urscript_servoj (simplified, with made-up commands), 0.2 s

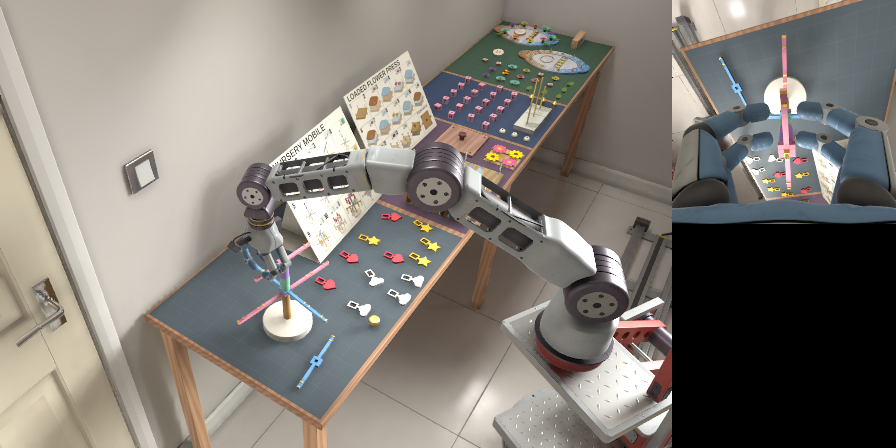R joints 38 52 56 0 72 34, 845 -447 1023, 0 0 -100, 31 -95 0, 26, tips 18 -21 130, 18 21 130, -18 21 130, -18 -20 130. Torso joints 441. Base. Camera 1164 559 2047, -34 -68 -64, -89 45 0
servoj([0.6587, 0.9082, 0.9711, 0.0013, 1.2601, 0.6009])
rq_move(203)
set_thumb([0.018, -0.021, 0.130])
set_index([0.018, 0.021, 0.130])
set_middle([-0.018, 0.021, 0.130])
set_ring([-0.018, -0.020, 0.130])
set_torso([0.441])
set_base([0.000, 0.000, 0.0000])

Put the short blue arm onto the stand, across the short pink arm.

servoj([0.5896, 0.8925, 0.9943, 0.0254, 1.2183, 0.5557])
rq_move(202)
set_ring([-0.018, -0.021, 0.130])
set_base([0.000, 0.000, 0.0003])
